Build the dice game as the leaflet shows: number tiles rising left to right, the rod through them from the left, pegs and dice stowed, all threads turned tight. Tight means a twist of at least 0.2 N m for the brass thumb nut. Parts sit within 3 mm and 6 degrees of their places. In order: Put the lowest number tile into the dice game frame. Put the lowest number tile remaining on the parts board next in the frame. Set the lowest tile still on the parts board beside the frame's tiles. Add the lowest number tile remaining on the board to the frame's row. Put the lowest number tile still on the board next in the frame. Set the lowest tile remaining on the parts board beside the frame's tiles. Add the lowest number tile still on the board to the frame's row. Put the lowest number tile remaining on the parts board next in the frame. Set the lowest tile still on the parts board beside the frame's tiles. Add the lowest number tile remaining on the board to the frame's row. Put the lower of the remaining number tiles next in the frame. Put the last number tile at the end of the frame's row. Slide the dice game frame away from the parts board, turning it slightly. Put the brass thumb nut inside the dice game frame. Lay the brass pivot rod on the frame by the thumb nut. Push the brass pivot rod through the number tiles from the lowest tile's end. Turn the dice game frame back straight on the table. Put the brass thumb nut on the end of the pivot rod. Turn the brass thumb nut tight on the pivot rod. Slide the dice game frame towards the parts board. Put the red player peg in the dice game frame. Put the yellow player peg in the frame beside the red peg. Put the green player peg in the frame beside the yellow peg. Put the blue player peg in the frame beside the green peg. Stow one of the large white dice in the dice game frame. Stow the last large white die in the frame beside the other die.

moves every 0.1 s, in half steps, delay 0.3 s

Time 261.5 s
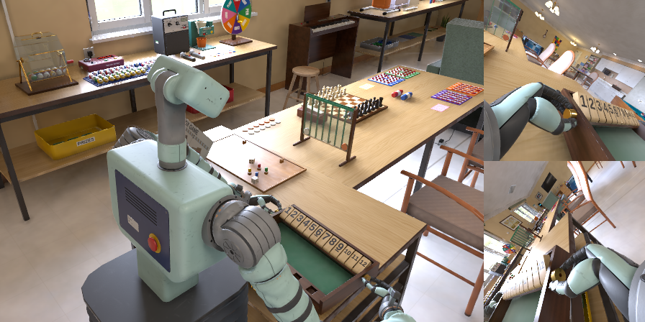C530 R600730474439501580575534557016t514519604i513557606m505538559e544700399 L536730559559521422420500439015t513475604i521448605m505448605e444669567

Rt497510500i502491499
Rt507514499i494486497
Rt513516497i491483494
Rt515510499i492486495
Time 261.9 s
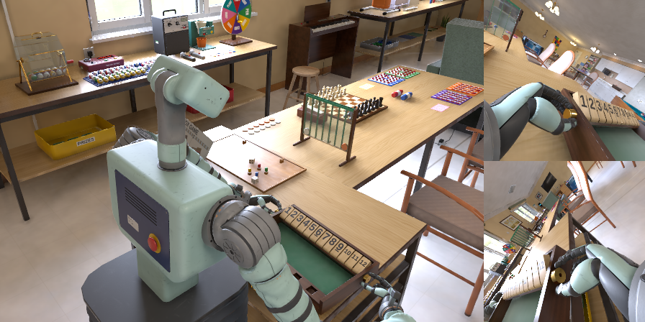C530 R600730474439501580575534557011t500523605i527554606m505538559e544700399 L536730559559521422420500439015t513475604i521448605m505448605e444669567

Rt514509498
Rt514510497i493486494
Rt513512496
Rt513514496i493485493
